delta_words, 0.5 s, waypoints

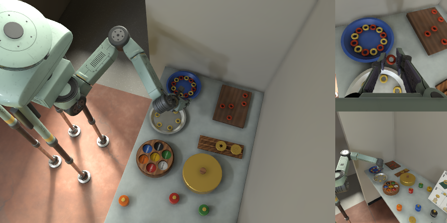R 100 1393 744, 46 75 48, 77 -7 -63, 25. Base. Camera 1473, 1 90 44, 100 -1 0

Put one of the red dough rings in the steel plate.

R left 108 down 13 near 24 tipaway 2 ccw 4 tipleft 5 close 1
